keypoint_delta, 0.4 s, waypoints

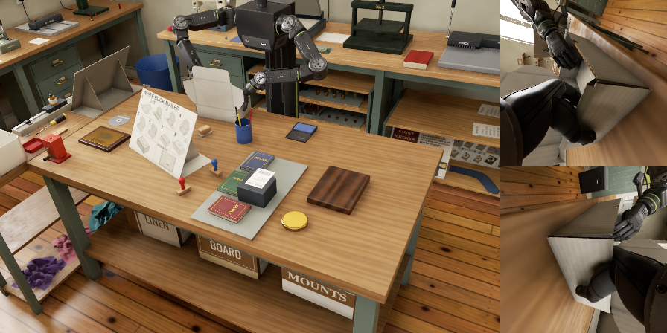R -332 1130 2172, -33 76 -57, 89 4 -46, 5, tips 7 25 103, 17 43 103, 3 43 105, -11 48 101, -23 44 91. L -143 1110 2080, -25 85 -47, 92 6 -38, 41, tips 6 -7 103, 18 -60 106, 3 -61 105, -11 -62 102, -23 -63 91. Base. Camera 1155, -4 58 81, 100 7 0

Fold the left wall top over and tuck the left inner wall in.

R500506501503497494494497499t499512497i500496498m501497498r500500500l500500500 L508511500491493495505495490t507498501i500504499m500508500r500508500l500509500 B500500500
